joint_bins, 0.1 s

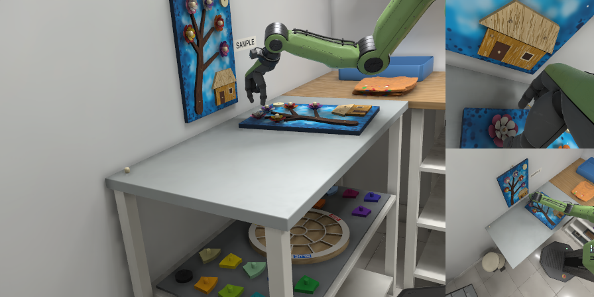R joints 18 31 94 -92 57, 524 -431 79, 0 2 -100, 48 -88 -2, 30, tips 15 15 125, 15 78 125, 6 43 74, -10 40 66. Torso joints 724. Base. Camera 615 917 379, 2 -95 -32, -100 1 -10

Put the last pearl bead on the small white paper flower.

128 128 129 127 128 80 128 128 128 128 128 128 128 128 128 128 128 128 128 128 128 128
